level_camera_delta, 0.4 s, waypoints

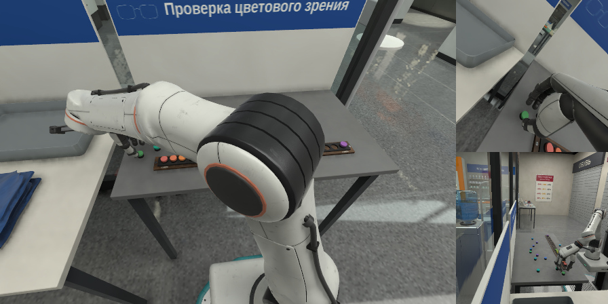R -327 512 497, 1 100 4, -10 -4 99, 34, tips 21 39 177, 34 94 179, 8 94 178, -14 57 94, -30 55 85. Base. Camera 564, 0 73 68, 100 0 0

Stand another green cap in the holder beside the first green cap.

R501508501500499501501t500500500m500500500r500500500l500500500 B500500500
